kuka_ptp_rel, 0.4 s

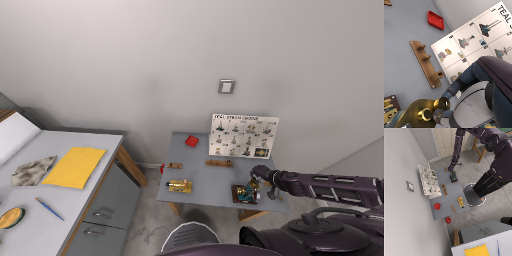R joints 17 89 -76 112 160 16 -84, 304 -356 193, 0 -1 -100, 96 27 0, 6, tips 12 27 104, 13 52 105, 6 38 53, -8 35 47, -18 35 43. Torso joints 868. Base. Camera 128 -18 827, 65 -11 -75, -17 -99 0

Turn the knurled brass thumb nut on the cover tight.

PTP_REL {A1 0.82, A2 -0.12, A3 0.40, A4 -3.48, A5 -2.85, A6 -9.30, A7 -4.30}
GRIP(9.3)
SET_thumb({thumb_x -3.0, thumb_y -15.4, thumb_z 4.2})
SET_index({index_x -2.0, index_y 16.1, index_z 5.1})
SET_ring({ring_x 0.2, ring_y 0.2, ring_z -1.1})
